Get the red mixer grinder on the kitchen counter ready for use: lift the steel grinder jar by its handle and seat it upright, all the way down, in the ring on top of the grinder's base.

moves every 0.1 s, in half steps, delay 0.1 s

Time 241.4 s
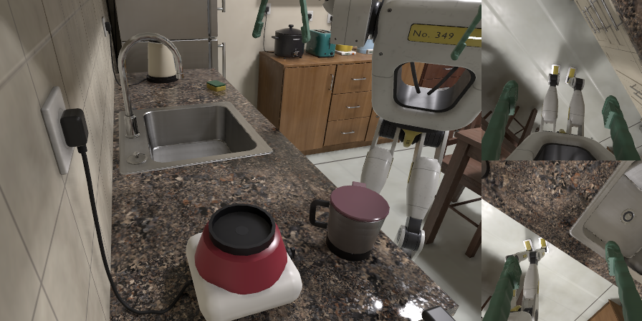C530 R522538475500600500410500544124e531455549 L643543446500600500410500544124e711463417

hold
R500510504497498499500
R498524513495494498500
R491542525486488494500e463538567
R486560534471482488500e453562613
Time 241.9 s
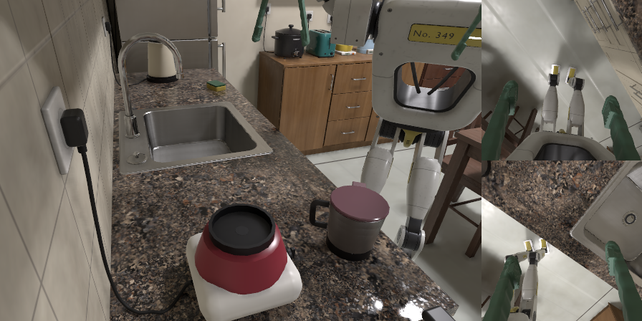C530 R522542477501600497409502541124e529458552 L643544446500600500410500544124e711463417

R491564534466482486497e455574625
R497548524470484491500e468568598
R499536512477486494500e476562574
R499532507479488495500e474570566
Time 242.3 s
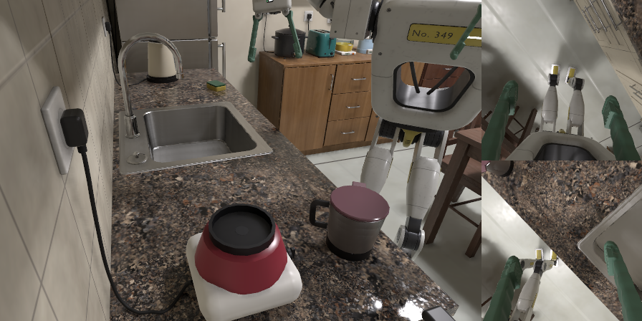C530 R520554483511596475405518526121e520472576 L643543446500600500410500544124e711463417

R498532508479490495500e470584563
R496534514478490493492e470596559
R497534506478488496500e479588550
R498534492477486499500e492564540
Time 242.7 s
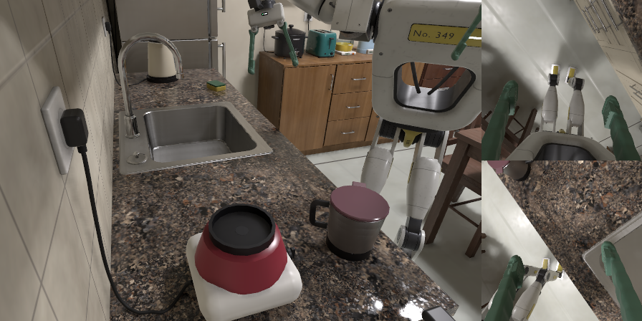C530 R519561485518590460404525514113e514491590 L643543446500600500410500544124e711463417

R502536483477486499500e504542537
R504536482475486500500e512524536
R503536480472486499490e516510530
R505532454465480503500e497526511
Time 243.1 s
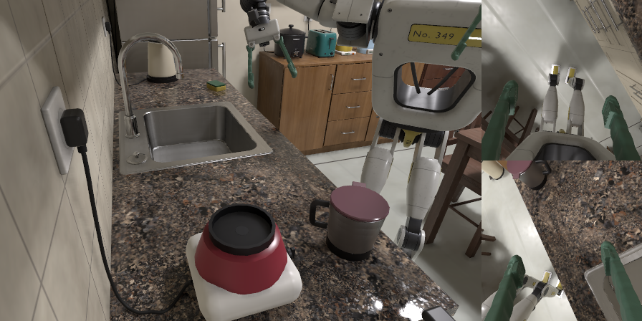C530 R520569482524581446404527498110e514501598 L643543445500600500410500543124e711463417

R510532420457472509487
R512526403461470516500
R512518403471472522500
R511512415482474525488
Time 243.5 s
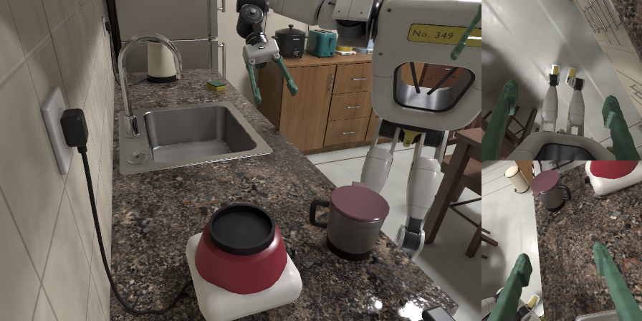C530 R522576462532565431406512468092e505518591 L643543446500600500410500544124e711463418

R508510430487480523500
R507508440492484520500
R508506442494484519489e477596413
R509510436495480521500
